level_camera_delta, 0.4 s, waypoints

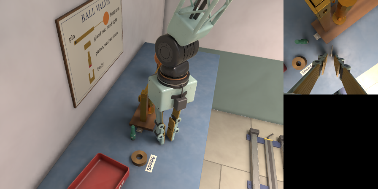R 97 618 546, 0 100 0, 90 0 44, 27. Camera 645, 1 63 78, 100 -2 0

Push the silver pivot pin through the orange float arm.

R500501500500500500473
